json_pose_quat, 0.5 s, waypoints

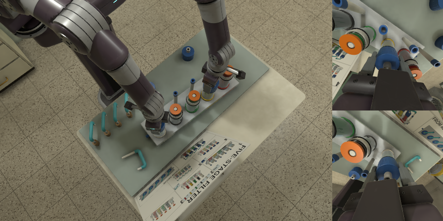R 494 -86 1006, 1 1 -100, 65 -76 0, 58. L 517 183 1003, 0 0 -100, -27 96 0, 58. Base. Camera 716 -197 1854, -27 19 -95, 67 74 -4
{"right": {"position": [0.494, -0.086, 1.006], "rotation": [0.001, -0.938, -0.347, -0.005], "gripper": 0.058}, "left": {"position": [0.517, 0.183, 1.003], "rotation": [0.002, 0.135, -0.991, 0.000], "gripper": 0.058}, "base": [0.000, 0.000, 0.000]}

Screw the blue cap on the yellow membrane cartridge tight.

{"right": {"position": [0.494, -0.085, 1.006], "rotation": [0.000, -1.000, -0.008, -0.003], "gripper": 0.049}, "left": {"position": [0.517, 0.183, 1.002], "rotation": [0.002, 0.311, -0.950, -0.004], "gripper": 0.070}}
